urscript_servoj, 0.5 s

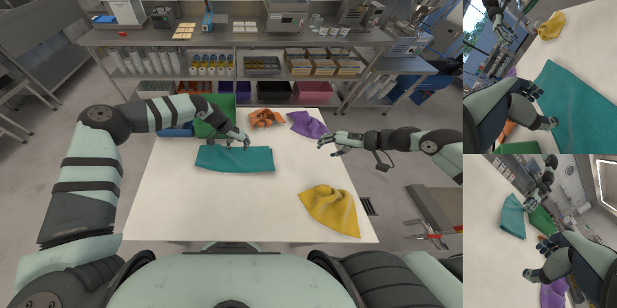R joints 152 80 19 97 33 -41 -116, 463 -362 933, 15 23 -96, 51 82 28, 44, tips 12 11 104, 18 68 105, 4 68 105, -11 68 103. L joints 101 16 67 79 36 -29 -104, 516 -26 878, -1 0 -100, 1 100 0, 52, tips 13 -7 104, 18 -72 106, 4 -72 105, -10 -73 102. Torso joints 690. Base. Head 0 56. Camera 125 -2 1411, 56 0 -83, 0 -100 0
servoj([2.6529, 1.4001, 0.3352, 1.6913, 0.5816, -0.7126, -2.0259]) # right
rq_move(114) # right
set_thumb([0.012, 0.011, 0.104]) # right
set_index([0.018, 0.068, 0.105]) # right
set_middle([0.004, 0.068, 0.105]) # right
set_ring([-0.011, 0.068, 0.103]) # right
servoj([1.7677, 0.2856, 1.1719, 1.3749, 0.6250, -0.4982, -1.8207]) # left
rq_move(89) # left
set_thumb([0.013, -0.007, 0.104]) # left
set_index([0.018, -0.072, 0.106]) # left
set_middle([0.004, -0.072, 0.105]) # left
set_ring([-0.010, -0.073, 0.102]) # left
set_torso([0.690])
set_base([0.000, 0.000, 0.0000])
set_head([0.0000, 0.9778])

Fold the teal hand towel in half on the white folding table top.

set_middle([0.003, 0.067, 0.105]) # right
set_ring([-0.011, 0.068, 0.102]) # right
servoj([1.7318, 0.2766, 1.1504, 1.3587, 0.5959, -0.4811, -1.8364]) # left
set_thumb([0.013, -0.006, 0.104]) # left
set_index([0.018, -0.071, 0.106]) # left
set_middle([0.003, -0.072, 0.105]) # left
set_ring([-0.010, -0.073, 0.103]) # left
